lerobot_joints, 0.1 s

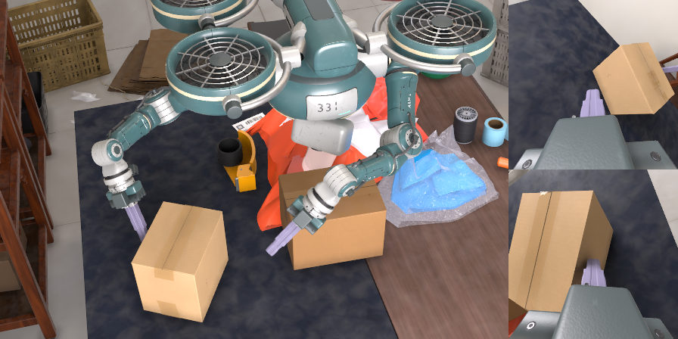R joints -43 46 62 91 87 -82 -12, 200 -491 151, 48 21 -85, -31 -87 -39, 0. L joints 57 -8 -61 69 63 -61 21, 359 -206 200, 8 -71 -70, -65 -56 50, 0. Torso joints 521. Camera 1499 -408 1539, -72 11 -68, 21 98 -6
{"right_j1.pos": -43.4, "right_j2.pos": 46.3, "right_j3.pos": 61.9, "right_j4.pos": 91.3, "right_j5.pos": 87.2, "right_j6.pos": -82.4, "right_j7.pos": -12.5, "right_grip.pos": 0, "left_j1.pos": 56.8, "left_j2.pos": -8.1, "left_j3.pos": -61.2, "left_j4.pos": 68.7, "left_j5.pos": 63.0, "left_j6.pos": -61.2, "left_j7.pos": 20.8, "left_grip.pos": 0, "t1.pos": 520.6}

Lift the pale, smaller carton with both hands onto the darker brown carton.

{"right_j1.pos": -44.2, "right_j2.pos": 44.8, "right_j3.pos": 58.5, "right_j4.pos": 100.1, "right_j5.pos": 85.8, "right_j6.pos": -78.8, "right_j7.pos": -5.0, "right_grip.pos": 0, "left_j1.pos": 56.1, "left_j2.pos": -8.1, "left_j3.pos": -61.5, "left_j4.pos": 68.1, "left_j5.pos": 62.8, "left_j6.pos": -60.4, "left_j7.pos": 20.1, "left_grip.pos": 0, "t1.pos": 521.1}
